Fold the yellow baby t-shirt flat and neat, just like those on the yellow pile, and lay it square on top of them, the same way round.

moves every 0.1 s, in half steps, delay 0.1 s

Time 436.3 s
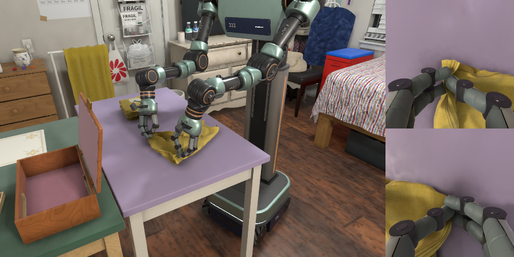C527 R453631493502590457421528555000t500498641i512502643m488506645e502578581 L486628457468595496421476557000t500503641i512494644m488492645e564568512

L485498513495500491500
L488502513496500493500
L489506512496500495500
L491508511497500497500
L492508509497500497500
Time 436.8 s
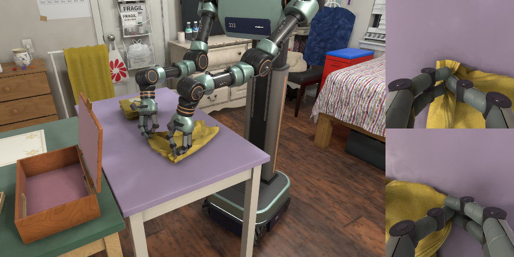C527 R453631493502590457421528555000t500498641i512502643m488506645e502578581 L482630460475596492420484558000t500503641i512494644m488492645e559564513

L494506508497500497500
L494506508t500486492i500513494m500515493
L495502507t500489495i500510496m500512495
L498500504503500500500t500491496i500509497m500510496
L500496503504500502500t500495498i500505498m500507497
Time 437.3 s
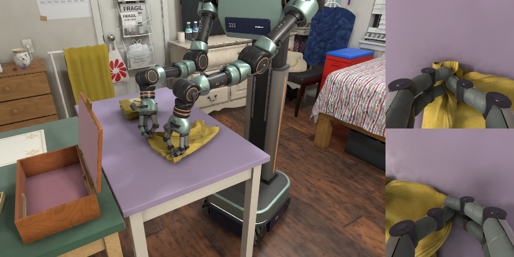C527 R453631493502590457421528555000t500498641i512502643m488506645e502578581 L480632462476597491420486558000t500503641i512494644m488492645e558562513

L500496503505500503500t500505502i500498501m500499500
L498496504505500503500t500512503i500493501m500494501
L498496504505500503500t500513504i500492502m500493502
L498496504507502502500t500512502i500491501m500492501
L500496503
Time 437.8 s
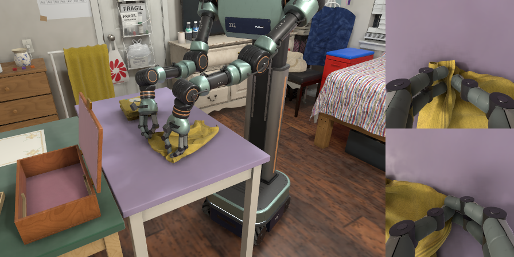C527 R453631493502590457421528555000t500498641i512502643m488506645e502578581 L479631462474597496420481557010t500514645i512487646m488487646e557561511

L500496503504500502500t500505500i500495500m500495500
L500496503505500503500t500504500i500496500m500496500
L500496503505500503500i500496500m500496500
L498496504504500502500t500502500
L498498507
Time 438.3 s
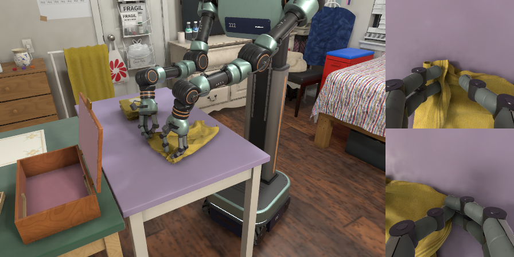C527 R453631493502590457421528555000t500498641i512502643m488506645e502578581 L478631463473596501421477557024t500521645i512480646m488480646e557559509

L497498508
L497498508
L498496507
L498498507
L498500507
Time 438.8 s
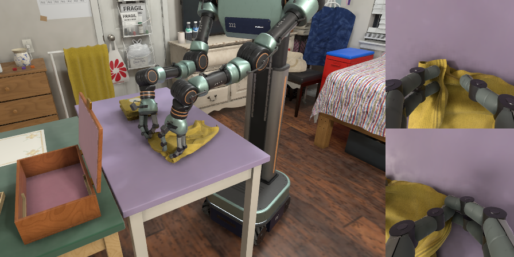C527 R453631493502590457421528555000t500498641i512502643m488506645e502578581 L476631464472596502421476556026t500522645i512479646m488479646e556558509

L500500506
L500500506
L500502506
L500504506
hold
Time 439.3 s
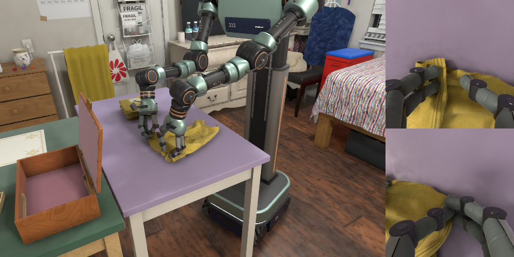C527 R453631493502590457421528555000t500498641i512502643m488506645e502578581 L475632465473596502421476556026t500522645i512479646m488479646e555557509

hold
hold
hold
R503494500 L504498502503500503500t500498500i500501500m500501500
R504490499503500500500 L506496500504500507500t500494498i500505499m500505499
R507486496506498498500 L507496499505500509500t500488496i500509497m500509497
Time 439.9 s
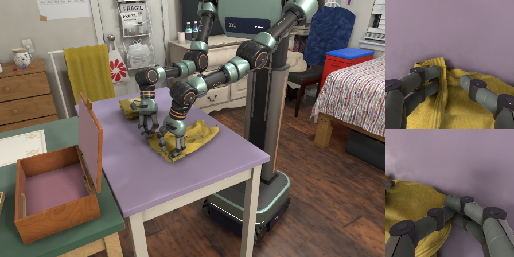C527 R454630493502591458421527555000t500498641i512502643m488506645e502578580 L475632465470595503422474556023t500520645i512480646m488480646e556558509

R509486495506498498500 L507498499505500509500t500483493i500514495m500514495
R508484493506498498500 L506498498504500507500t500487495i500511496m500511496
R508484493507498499500 L506498500504500507500t500493498i500506499m500507499
R510486494507498499500 L506496500505500509500t500500502i500501501m500501501
R512488492509498498500 L506496500505500509500t500502503i500499502m500500502
